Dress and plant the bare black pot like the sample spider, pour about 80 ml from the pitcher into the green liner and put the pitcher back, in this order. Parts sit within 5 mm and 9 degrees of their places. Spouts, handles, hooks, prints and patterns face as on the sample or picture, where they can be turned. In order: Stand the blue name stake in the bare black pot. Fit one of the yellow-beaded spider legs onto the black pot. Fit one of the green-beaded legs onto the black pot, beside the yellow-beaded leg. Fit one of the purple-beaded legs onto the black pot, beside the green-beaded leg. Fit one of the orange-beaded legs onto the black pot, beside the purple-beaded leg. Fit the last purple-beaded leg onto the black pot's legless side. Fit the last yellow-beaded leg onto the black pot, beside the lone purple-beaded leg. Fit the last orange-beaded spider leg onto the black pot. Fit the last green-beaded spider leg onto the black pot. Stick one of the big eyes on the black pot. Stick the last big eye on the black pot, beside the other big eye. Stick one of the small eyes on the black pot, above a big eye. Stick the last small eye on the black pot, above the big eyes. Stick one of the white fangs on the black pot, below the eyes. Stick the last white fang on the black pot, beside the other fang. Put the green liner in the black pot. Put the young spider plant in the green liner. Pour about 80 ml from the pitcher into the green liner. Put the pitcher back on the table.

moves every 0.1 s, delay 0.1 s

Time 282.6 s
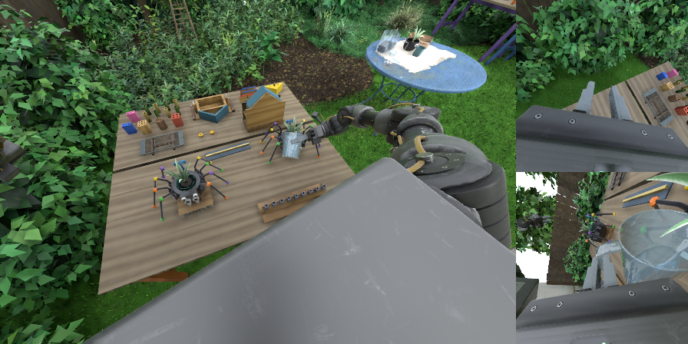C558 R537648383406528479511580559007e605585340 L342590305431569521528500596028e373503249

hold
hold
hold
hold
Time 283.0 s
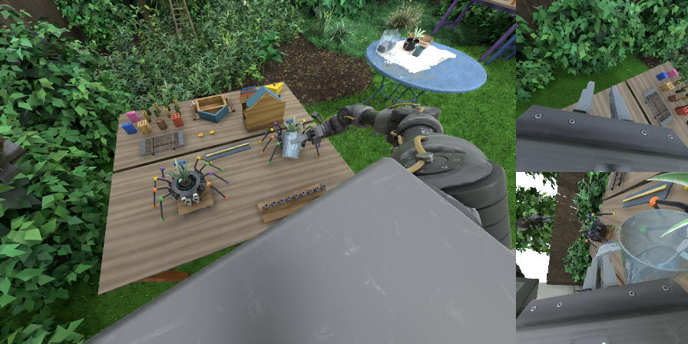C558 R537648383406528479511580559007e605585340 L342590305431569521528500596028e373503249

R499496495
R499492491
R500491489500501499500
R502494489501503499500
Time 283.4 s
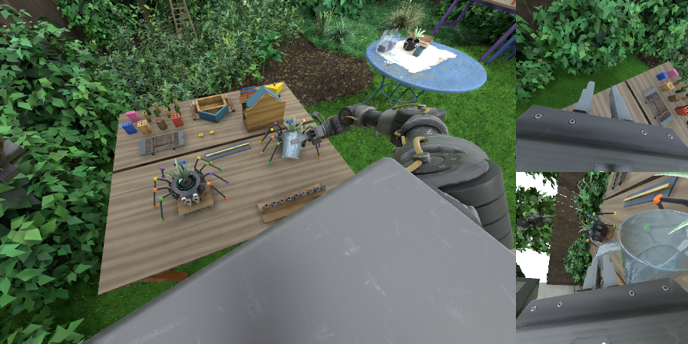C558 R536647381406528479511580559007e607584338 L342590305431569520528500596028e373503248

R504499490501507497500
R506503491501510495500
R509505494500514492500
R511506495500517491500
